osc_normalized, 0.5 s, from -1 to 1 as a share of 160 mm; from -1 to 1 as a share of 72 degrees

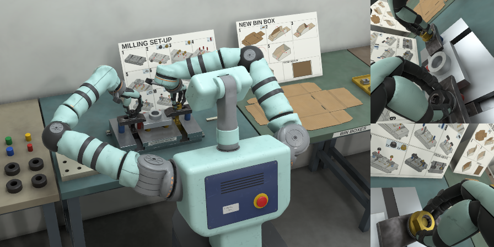R 541 -1 131, 0 0 -100, 59 -81 0, 23, tips 10 21 104, 20 55 105, 5 57 105. L 540 175 132, 0 0 -100, -28 96 0, 21, tips 15 -21 104, 20 -53 105, 6 -58 106. Base. Camera -824 523 1135, 74 -30 -60, -35 -94 4

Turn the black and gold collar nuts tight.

[-0.015, 0.004, -0.003, 0.001, 0.000, -0.121, 0.35, -0.022, -0.098, 0.020, 0.006, 0.037, 0.008, -0.001, 0.041, 0.013, -0.007, 0.005, -0.001, -0.002, -0.001, -0.120, 0.37, 0.016, 0.085, 0.020, 0.003, -0.046, 0.007, 0.003, -0.070, 0.021, 0.000, 0.000, 0.000]
